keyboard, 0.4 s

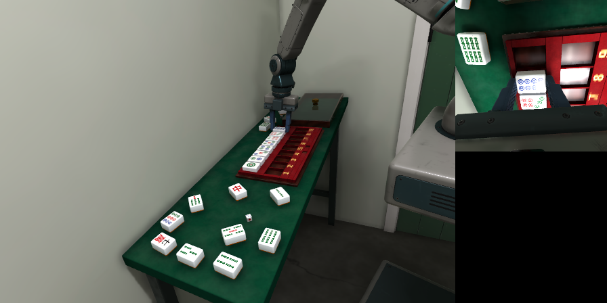R 140 384 923, -10 100 -2, 88 8 -47, 45. Camera 421, -6 44 90, 99 14 0

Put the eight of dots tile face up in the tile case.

> f2 s1 i2 x10
